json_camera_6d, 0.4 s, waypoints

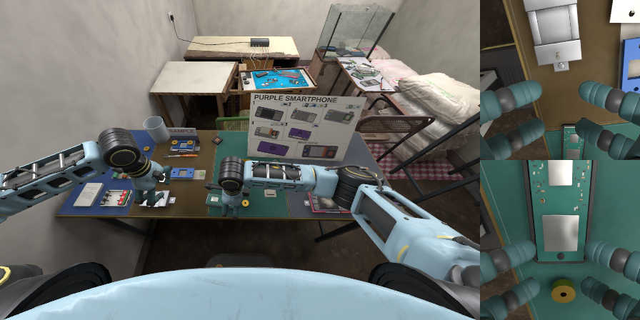R -23 158 599, -1 56 83, 16 -81 56, 35, tips 19 -26 110, 19 25 110, -19 25 110, -19 -25 110. L -262 99 531, 0 57 82, 17 -81 56, 26, tips 19 21 109, 19 -21 109, -19 -20 109, -19 21 109. Base. Head 0 55. Camera 593, 0 -57 -82
{"right": {"position": [-0.023, 0.158, 0.599], "rotation": [-0.987, -0.137, 0.086, 0.162, -0.815, 0.557], "gripper": 0.035, "thumb": [0.019, -0.026, 0.110], "index": [0.019, 0.025, 0.110], "middle": [-0.019, 0.025, 0.110], "ring": [-0.019, -0.025, 0.110]}, "left": {"position": [-0.262, 0.099, 0.531], "rotation": [-0.986, -0.136, 0.099, 0.168, -0.811, 0.561], "gripper": 0.026, "thumb": [0.019, 0.021, 0.109], "index": [0.019, -0.021, 0.109], "middle": [-0.019, -0.020, 0.109], "ring": [-0.019, 0.021, 0.109]}, "base": [0.000, 0.000, 0.000], "head": [0.000, 0.959]}

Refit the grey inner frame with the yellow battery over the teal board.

{"right": {"position": [-0.008, 0.128, 0.574], "rotation": [-0.996, -0.079, 0.046, 0.092, -0.821, 0.563], "gripper": 0.108, "thumb": [0.019, -0.063, 0.132], "index": [0.019, 0.063, 0.132], "middle": [-0.019, 0.063, 0.131], "ring": [-0.019, -0.063, 0.132]}, "left": {"position": [-0.262, 0.099, 0.531], "rotation": [-0.986, -0.136, 0.099, 0.168, -0.811, 0.561], "gripper": 0.026, "thumb": [0.019, 0.021, 0.109], "index": [0.019, -0.021, 0.109], "middle": [-0.019, -0.020, 0.109], "ring": [-0.019, 0.020, 0.108]}, "base": [0.000, 0.000, 0.000], "head": [0.001, 0.959]}
